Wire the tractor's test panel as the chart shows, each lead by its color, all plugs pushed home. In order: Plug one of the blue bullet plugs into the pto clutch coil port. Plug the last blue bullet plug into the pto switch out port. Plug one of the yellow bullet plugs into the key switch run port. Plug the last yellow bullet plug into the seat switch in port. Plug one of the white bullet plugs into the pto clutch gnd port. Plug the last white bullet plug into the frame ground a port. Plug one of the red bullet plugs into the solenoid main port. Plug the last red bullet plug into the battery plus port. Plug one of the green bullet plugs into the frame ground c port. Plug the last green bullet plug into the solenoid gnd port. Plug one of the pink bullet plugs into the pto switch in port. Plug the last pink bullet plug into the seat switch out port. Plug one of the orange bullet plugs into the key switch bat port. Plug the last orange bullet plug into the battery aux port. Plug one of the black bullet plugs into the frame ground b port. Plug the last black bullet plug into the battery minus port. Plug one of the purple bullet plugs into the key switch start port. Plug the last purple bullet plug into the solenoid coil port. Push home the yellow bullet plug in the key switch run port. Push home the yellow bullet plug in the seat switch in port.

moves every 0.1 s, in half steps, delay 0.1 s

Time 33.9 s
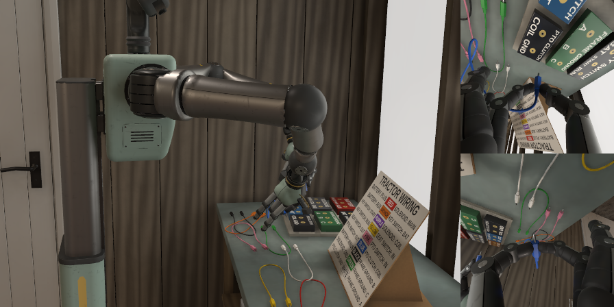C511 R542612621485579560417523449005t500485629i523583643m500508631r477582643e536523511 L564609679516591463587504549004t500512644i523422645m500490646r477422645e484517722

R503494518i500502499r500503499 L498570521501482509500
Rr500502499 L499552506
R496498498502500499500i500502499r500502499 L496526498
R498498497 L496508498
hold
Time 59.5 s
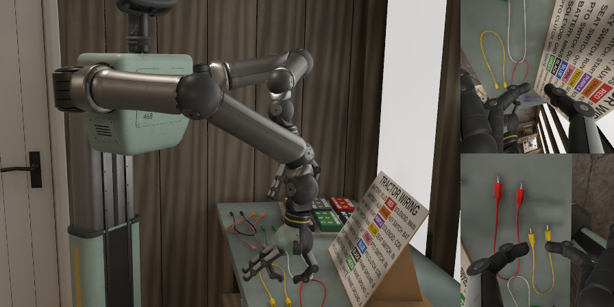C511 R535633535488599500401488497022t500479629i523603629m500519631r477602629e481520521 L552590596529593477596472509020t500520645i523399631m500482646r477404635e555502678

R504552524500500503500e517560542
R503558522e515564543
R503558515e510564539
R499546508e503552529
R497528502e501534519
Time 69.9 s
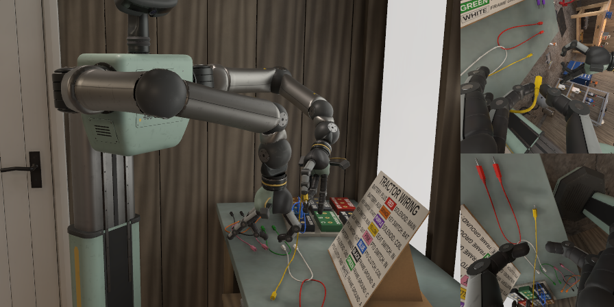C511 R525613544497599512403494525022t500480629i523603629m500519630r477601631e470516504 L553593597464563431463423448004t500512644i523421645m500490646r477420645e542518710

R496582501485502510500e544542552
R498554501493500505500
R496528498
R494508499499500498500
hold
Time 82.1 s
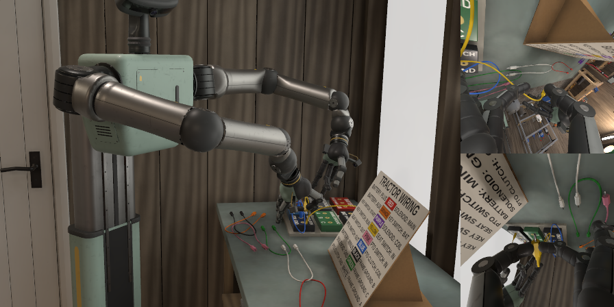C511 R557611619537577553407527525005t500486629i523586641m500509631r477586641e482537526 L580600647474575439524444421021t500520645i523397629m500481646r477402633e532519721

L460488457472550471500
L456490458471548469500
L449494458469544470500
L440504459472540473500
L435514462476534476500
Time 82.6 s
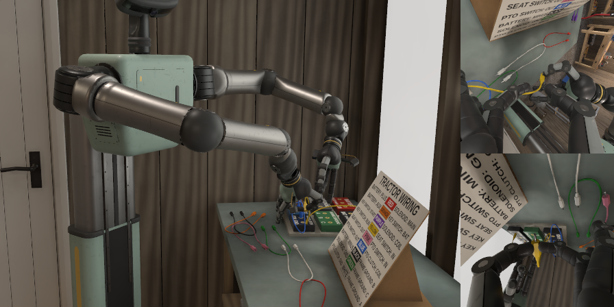C511 R557611619537577553407527525005t500486629i523586641m500509631r477586641e482538526 L568599635466566433474425439021t500520645i523397629m500481646r477402633e531520722

L442522472484520484500
L453522484494508495500
L474512494
hold
L497500500
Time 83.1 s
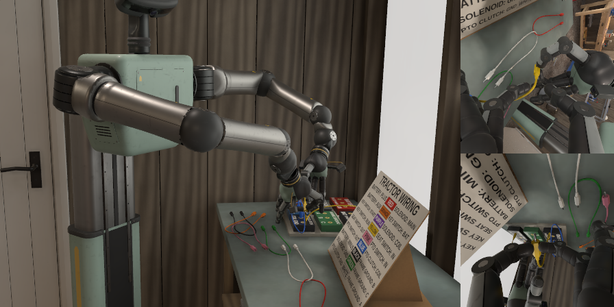C511 R557611619537577553407527525005t500486629i523586641m500509631r477586641e482538527 L558603631464564432463423448021t500520645i523397629m500481646r477402633e529521724

hold
hold
L497504492499502498500
L497512485499504496500
L496520476500506493500
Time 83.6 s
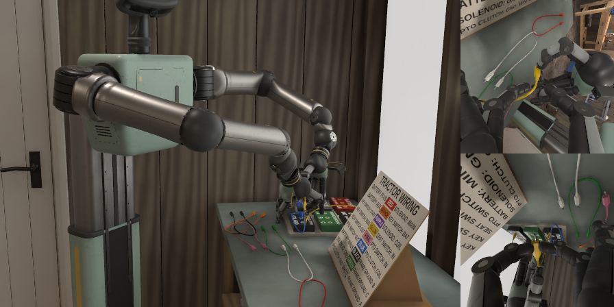C511 R557611619537577553407527525005t500486629i523586641m500509631r477586641e482538527 L558605629464564433461424449021t500520645i523397629m500481646r477402633e530521723

L495522472499508491500
L496518476
L496510483
L494504492
hold
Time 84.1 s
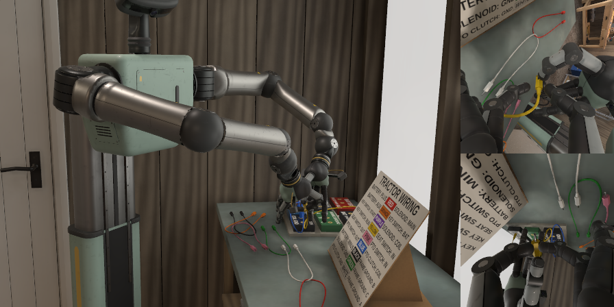C511 R557611619537577553407527525005t500486629i523586641m500509631r477586641e482538527 L558609624463565433457425450021t500520645i523397629m500481646r477402633e534522719

L497498500
hold
Lt500498500m500501500
L497496500t500495500m500505500
hold
Lt500495500m500505500
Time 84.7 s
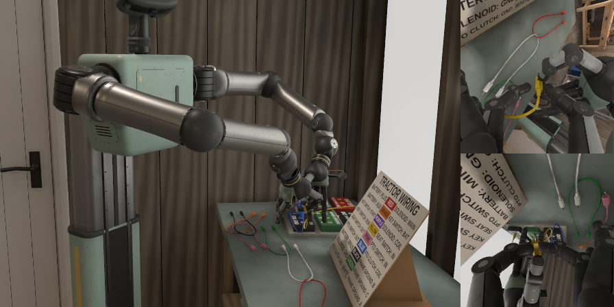C511 R557611619537577553407527525005t500486629i523586641m500509631r477586641e482538527 L558609624463565433457425450015t500517645i523397629m500485647r477402633e534522719

Lt500495500m500505500
Lt500500499m500505500
Lt500501500m500505500
Rm500497498r500501500 Lt500498500m500501500
Lt500487495i500503502m500516492r500497498
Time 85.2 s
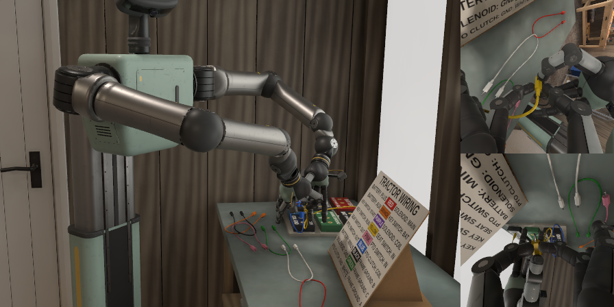C511 R557611619537577553407527525005t500486629i523586641m500509631r477586641e482538527 L558609624464565433457425450009t500516645i523397629m500489647r477402633e534522719

L497498500t500477489i500506505m500530482r500501500
Lt500470483i500506505m500539472r500504503
Rm500496498r500499500 Li500506505r500506505
Ri500499500r500498501 Lt500472484i500506505m500538473r500506505
Ri500499501 Li500507505r500507505
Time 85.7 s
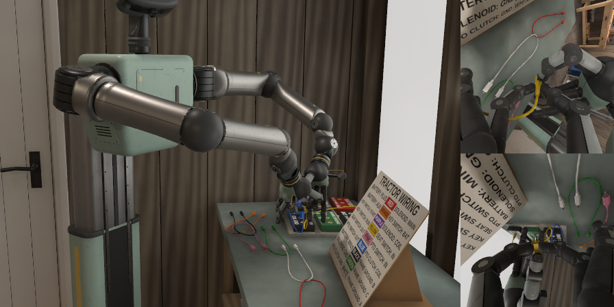C511 R557611619537577553407527525005t500486629i523586641m500509631r477586641e482538527 L558609624463565433457425450004t500513644i523405636m500491646r477405636e534522719

Ri500498501 Li500507504
Li500507504r500504503
Rt500502499i500499500m500498499 Li500507504r500504503
Rt500500499i500501499m500499500 Li500507504
Rt500499500m500501500 Li500507504r500501500
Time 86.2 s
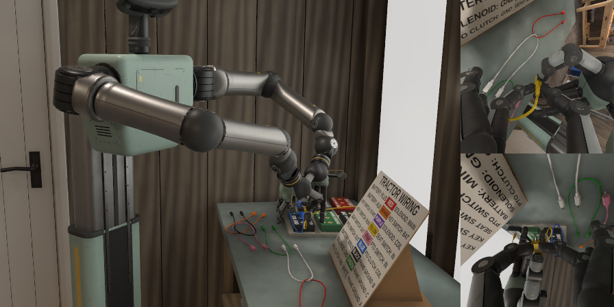C511 R557611619537577553407527525006t500486629i523584642m500509631r477585641e482538527 L558609624463565433457425450004t500513644i523416642m500491646r477413641e534522719

Rt500499500 Li500506503r500499499
Rt500499500m500502500
Rt500498500m500502500
Rt500495500i500502499m500506500r500501499
Rt500493500i500508495m500508500r500509494
Rt500495500i500513492r500512492
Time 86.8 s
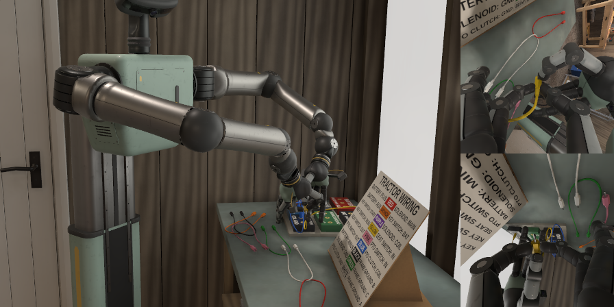C511 R557611619537577553407527525013t500483629i523586640m500513631r477586641e482538527 L558609624464565433457425450004t500512644i523421645m500491646r477416643e534522719

Rt500498500i500513491r500511492
Ri500509493r500508494
Ri500505496r500506495
R492494486m500500499r500504497
R483488461r500503498
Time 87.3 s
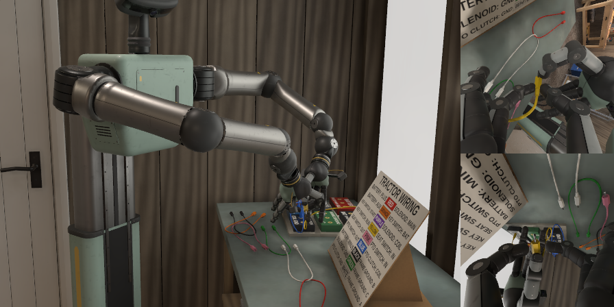C511 R557611619537577553407527525022t500479629i523602630m500519631r477600631e481537525 L558609624464565433457425450004t500512644i523421645m500491646r477416643e534522719

R470474433498500501500
R458458412496500501500r500501499
R450446408491504501500 L491490511
R445438414487506502500 L480478534504500499500
R442438421481506501500i500500499 L467464562510500500500
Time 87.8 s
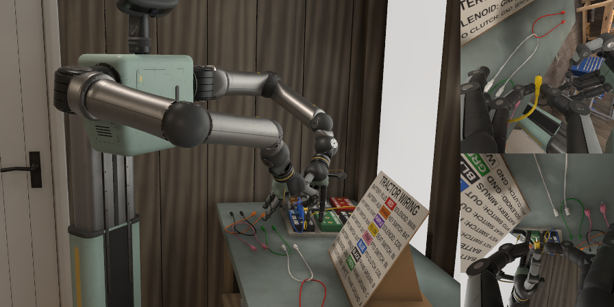C511 R548601598537579548408528526021t500479629i523602630m500519630r477602629e471528507 L557608626463565434457425450004t500512644i523421645m500491646r477416643e531522722

R440444420478508503500 L456452587516502501500
R437456417476508504500i500501499 L450446596521502502500
R435470411476508504500 L450444596524502503500
R435484406475510503500i500503498e460444467 L450446593524502503500
R435492406473510504500i500503497 L449448591527502503500e449492525
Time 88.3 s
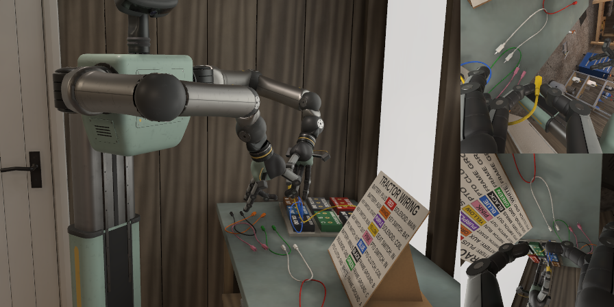C511 R530590573539589525409532527021t500479629i523601631m500519630r477602629e460513495 L544594652463576447458435437004t500512644i523421645m500491646r477416643e513521735

R442496421476508504500i500502498 L459456582526502502500e465478520
R454498442482506503500 L474470567521502502500e482468510
R465500454487506502500 L486480554517502503500e493460505
R469498456488506504500 L491484550516502501500e494446499
R464500452487506502500 L493490556517502500500e493442497
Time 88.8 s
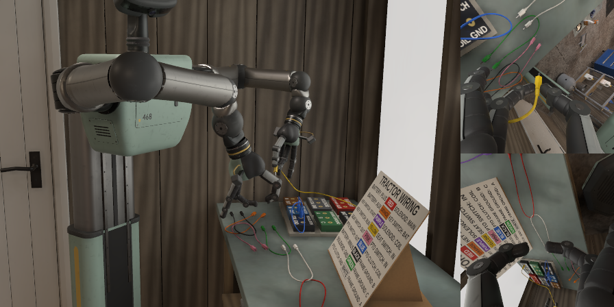C511 R519589557538592509410534527021t500479629i523603629m500519630r477602629e453506490 L538586669462584461458447427004t500512644i523421645m500491646r477416643e505511738

R455498439484506501500 L504498568519500499500e498446494
R448498432482506503500 L513504579522500500500e510446486
R454498442487504502500 L515508567519500499500e512460486
R469500458491504501500 L512508545514500500500e513482491
R477500467494504502500 L510506532512500499500e511488492
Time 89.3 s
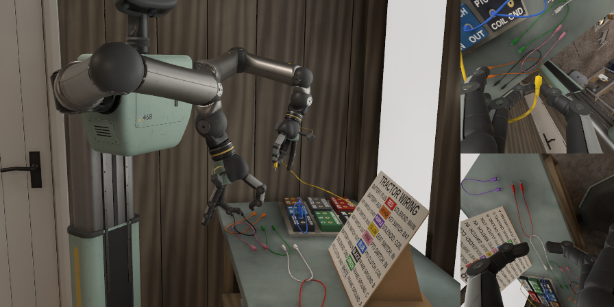C511 R508589541537593496411537527021t500479629i523603629m500519630r477602629e443503485 L541587687462589475458459419004t500512644i523421645m500491646r477416643e506500736

R478500472494502502500e481490494 L509508530512500499500e511486492
R477498470496502501500e479478495 L509506530510498498500e509490492
R477496470496502501500e479478495 L507504531510498498500e511476488
R476498473496502501500 L508506536512500499500e519450475
R478500476496502501500 L514510544513500498500e525436463
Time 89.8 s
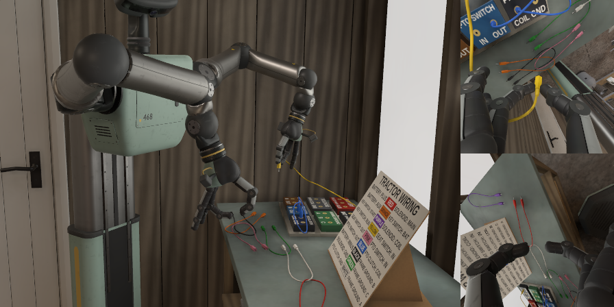C511 R503589533536593490411537527021t500479629i523603629m500519630r477602629e437499483 L544590696463591484458468415004t500512644i523421645m500491646r477416643e509492733

R481500477 L519512552515500497500e529440458
R484500477497500500500 L522512556517500496500e530452459
R487498485497500500500 L525516571521500495500e536458453
R491498494 L530520591525498494500e546464446
L534524605527498496500e553480446
